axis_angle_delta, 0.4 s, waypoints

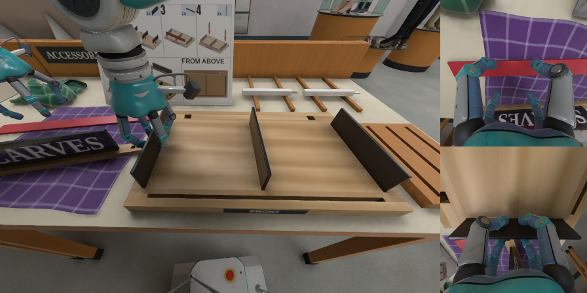R 388 107 57, 0 3 -100, -64 77 3, 27, tips 0 -20 123, 20 0 123, 0 20 124, -20 0 124. L 528 426 61, -1 0 -100, 74 -67 0, 74, tips 0 44 123, 43 0 123, 0 -43 123, -44 0 123. Base. Head -5 47. Camera 156 -7 268, 68 -6 -73, -9 -100 0

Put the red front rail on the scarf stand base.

right position: -0.1 -0.4 4.7; gripper: 3.4; thumb: 0.0 -0.4 0.0; index: 0.4 0.0 0.0; middle: 0.0 0.4 0.0; ring: -0.4 0.0 0.0
left position: 0.0 0.0 -1.4; rotation: 0.24 -0.25 -0.94 0.1; gripper: 7.4; thumb: 0.0 0.0 0.0; index: 0.0 0.0 0.0; middle: 0.0 0.0 0.0; ring: 0.0 0.0 0.0
base: 0.0 0.0 0.0
